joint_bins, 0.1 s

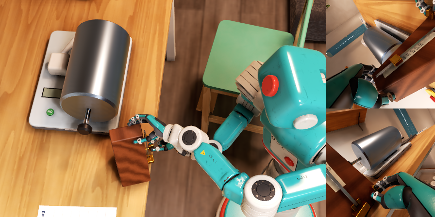R joints -16 12 -9 114 97 65 2, 302 -267 785, 97 -26 0, -26 -97 -1, 3, tips 10 25 82, 15 38 83, 3 38 83, -6 27 38, -14 27 34. L joints 103 -13 -94 79 31 -29 -8, 357 -257 960, 84 -42 -34, 44 90 0, 37, tips 9 -9 82, 13 -57 83, 2 -55 83, -8 -49 80, -18 -51 72. Torso joints 260. Camera 640 278 2155, -28 -40 -87, -78 62 -4

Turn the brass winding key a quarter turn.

128 128 128 128 128 128 128 45 128 125 128 128 131 128 128 131 128 128 128 128 128 128 128 128 128 128 128 128 128 128 184 128 132 128 128 125 128 128 125 128 128 124 128 128 125 128 128
